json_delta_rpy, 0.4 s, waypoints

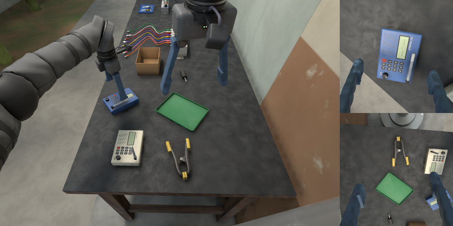R 391 -141 353, 0 0 -100, 0 100 0, 124. L 711 83 104, 6 3 -100, -92 -40 -7, 124. Camera 95 -17 622, 63 -14 -77, -22 -98 0

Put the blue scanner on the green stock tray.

{"right": {"position": {"x": -0.2, "y": 0.2, "z": 0.0}, "rotation": {"roll": 0.1, "pitch": 0.0, "yaw": 0.0}}, "left": {"position": {"x": 4.7, "y": -0.4, "z": -73.6}, "rotation": {"roll": -0.2, "pitch": -0.8, "yaw": 0.8}}}
